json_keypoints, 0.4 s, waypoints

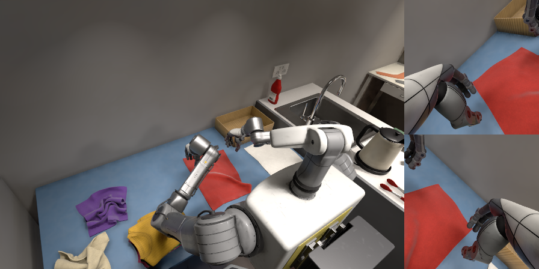R 602 -257 141, -6 -1 -100, 98 17 -6, 39, tips 14 23 134, 25 78 135, 7 79 135, -12 79 131. L 614 -13 140, -6 1 -100, -98 21 6, 39, tips 14 -23 134, 25 -78 135, 7 -79 136, -12 -79 132. Base. Camera -120 446 1081, 63 -42 -66, -52 -85 5
{"right": {"points": [609.3, -255.3, 260.6, 572.6, -261.9, 142.7, 631.0, -251.6, 139.0], "thumb": [14.0, 22.8, 134.0], "index": [24.9, 78.3, 135.3], "middle": [6.8, 78.6, 135.0], "ring": [-11.7, 79.0, 131.0]}, "left": {"points": [621.8, -14.8, 260.0, 585.3, -7.2, 142.2, 643.2, -19.5, 138.4], "thumb": [14.0, -23.0, 134.3], "index": [24.6, -78.4, 135.4], "middle": [6.6, -78.7, 135.6], "ring": [-11.8, -78.8, 131.7]}, "base": [0.0, 0.0, 0.000]}

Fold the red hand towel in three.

{"right": {"points": [656.4, -264.8, 220.8, 625.7, -266.8, 101.2, 684.2, -264.6, 100.5], "thumb": [14.0, 23.8, 134.0], "middle": [6.8, 77.6, 135.0], "ring": [-11.7, 78.0, 131.0]}, "left": {"points": [685.4, -32.7, 220.3, 656.0, -28.5, 100.5, 712.9, -36.8, 100.0], "thumb": [14.0, -24.0, 134.3], "index": [24.6, -77.6, 135.3], "middle": [6.6, -77.7, 135.6]}, "base": [0.1, 0.4, 0.000]}
